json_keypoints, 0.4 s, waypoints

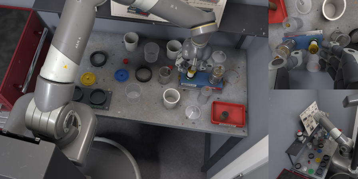R 487 -404 154, 5 -5 -100, 5 100 -4, 35, tips 0 -30 175, 30 28 178, 0 28 178, -30 28 178. Base. Camera -183 -330 1199, 43 12 -90, 24 -97 -1
{"arm": {"points": [480.9, -398.5, 274.0, 485.6, -431.6, 155.5, 488.5, -376.4, 153.1], "thumb": [0.0, -30.1, 175.4], "index": [30.3, 28.3, 177.9], "middle": [0.0, 28.5, 178.0], "ring": [-30.3, 28.4, 177.9]}, "base": [0.0, 0.0, 0.000]}

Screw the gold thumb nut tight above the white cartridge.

{"arm": {"points": [418.1, -333.3, 267.8, 446.4, -412.2, 177.5, 452.6, -362.9, 153.4], "thumb": [0.0, -29.4, 175.3], "index": [30.3, 28.4, 177.8], "middle": [0.0, 29.0, 177.9], "ring": [-30.3, 28.6, 177.9]}}
